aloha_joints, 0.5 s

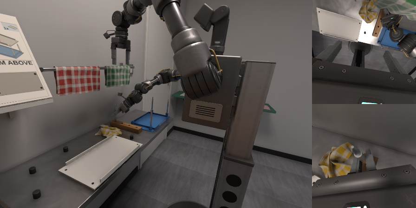R joints 81 25 -107 91 -24 -32 -71, 676 -74 87, 65 37 -67, 50 -87 0, 11. L joints 151 -8 -145 82 -29 68 -172, 527 45 460, 0 0 -100, 0 -100 0, 110. Torso joints 747. Base. Camera 10 768 487, 36 -89 -28, -92 -39 7
[2.638, -0.135, -2.527, 1.427, -0.502, 1.182, -3.007, 1.00, 1.412, 0.438, -1.869, 1.589, -0.418, -0.561, -1.241, 0.10, 0.747, 0.000, 0.000, 0.000]

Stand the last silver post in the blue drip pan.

[2.639, -0.136, -2.525, 1.427, -0.502, 1.183, -3.006, 1.00, 1.481, 0.484, -1.874, 1.685, -0.467, -0.553, -1.195, 0.00, 0.747, 0.000, 0.000, 0.000]
